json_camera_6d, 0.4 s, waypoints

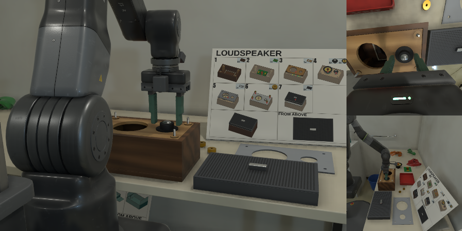R -17 9 950, 1 97 26, 94 7 -32, 54. Base. Camera 381, -1 -97 -26
{"arm": {"position": [-0.017, 0.009, 0.950], "rotation": [0.329, -0.247, 0.911, 0.944, 0.071, -0.322], "gripper": 0.054}, "base": [0.000, 0.000, 0.000]}

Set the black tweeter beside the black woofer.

{"arm": {"position": [-0.016, 0.017, 0.953], "rotation": [0.330, -0.249, 0.911, 0.944, 0.071, -0.322], "gripper": 0.054}, "base": [0.000, 0.000, 0.000]}
